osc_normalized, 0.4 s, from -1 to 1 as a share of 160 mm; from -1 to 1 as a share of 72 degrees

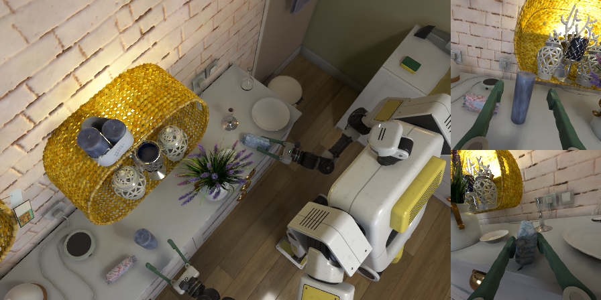R 536 1 834, 90 44 6, 44 -90 0, 41. L 470 690 982, 100 6 -5, 6 -100 1, 100. Camera 253 629 2285, 25 -30 -92, -71 -70 4

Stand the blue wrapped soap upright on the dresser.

[0.000, 0.000, 0.000, 0.000, 0.000, 0.000, 0.48, 0.002, 0.005, -0.005, 0.000, 0.000, 0.000, -0.61]
